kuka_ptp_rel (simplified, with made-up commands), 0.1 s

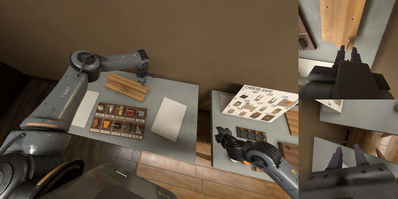R joints 60 79 -87 129 -54 -48 6, 409 -373 215, 49 -17 -86, -77 -54 -34, 36. L joints 83 21 -115 59 -63 8 -140, 593 223 139, 0 0 -100, 100 -1 0, 22. Torso joints 557. Base. Head 22 69. Camera 212 21 864, 34 13 -93, 37 -93 0

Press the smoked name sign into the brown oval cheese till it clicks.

; hold
